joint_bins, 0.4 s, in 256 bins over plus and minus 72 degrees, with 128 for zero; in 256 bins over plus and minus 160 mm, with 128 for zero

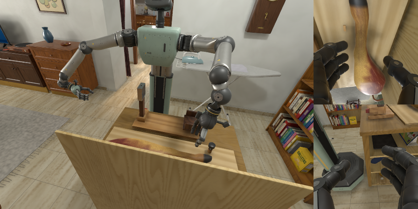R joints 69 69 -134 49 -25 101 95, 352 -513 91, -2 95 -31, 100 2 -1, 55, tips 0 -37 145, 23 36 146, 0 36 147, -23 35 147. L joints 107 35 -126 57 -60 32 -63, 707 352 221, 16 -20 -97, 99 1 16, 62, tips 0 41 145, 23 -39 147, 0 -39 147, -23 -39 147. Torso joints 765. Base. Camera 1208 254 746, -79 -17 -59, -24 97 4

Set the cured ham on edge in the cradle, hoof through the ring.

128 128 128 128 128 128 128 113 128 128 128 128 128 128 128 128 128 128 128 128 128 128 128 127 128 128 128 126 128 128 128 128 128 128 128 128 128 128 128 128 100 128 128 128
